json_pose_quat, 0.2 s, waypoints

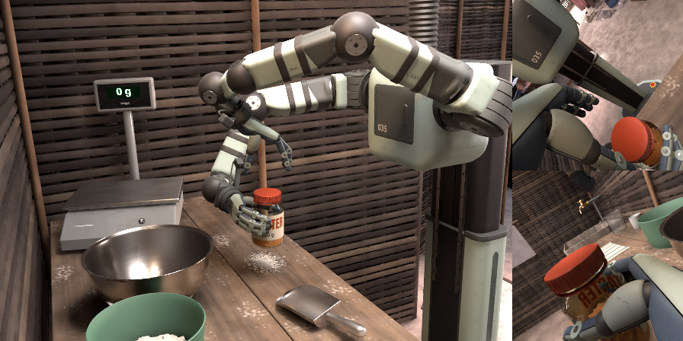R 438 -21 140, -74 64 -19, 65 76 0, 66, tips 12 -1 105, 17 82 106, 3 74 106, -11 76 102. L 445 -23 249, 0 0 -100, 99 -15 0, 81, tips 13 8 104, 18 -87 105, 3 -89 105, -10 -87 102. Camera 846 921 525, -36 -90 -26, -92 38 -5
{"right": {"position": [0.438, -0.021, 0.140], "rotation": [0.597, -0.267, -0.723, -0.222], "gripper": 0.066, "thumb": [0.012, -0.001, 0.105], "index": [0.017, 0.082, 0.106], "middle": [0.003, 0.074, 0.106], "ring": [-0.011, 0.076, 0.102]}, "left": {"position": [0.445, -0.023, 0.249], "rotation": [0.001, -0.758, -0.653, 0.002], "gripper": 0.081, "thumb": [0.013, 0.008, 0.104], "index": [0.018, -0.087, 0.105], "middle": [0.003, -0.089, 0.105], "ring": [-0.010, -0.087, 0.102]}}

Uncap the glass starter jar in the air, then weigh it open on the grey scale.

{"right": {"rotation": [0.604, -0.260, -0.717, -0.231], "gripper": 0.051, "thumb": [0.013, 0.031, 0.105], "index": [0.017, 0.066, 0.108], "middle": [0.004, 0.056, 0.102], "ring": [-0.010, 0.068, 0.102]}, "left": {"position": [0.444, -0.021, 0.217], "rotation": [0.000, -0.758, -0.653, 0.007], "thumb": [0.013, 0.007, 0.104], "middle": [0.003, -0.087, 0.105], "ring": [-0.011, -0.087, 0.102]}}
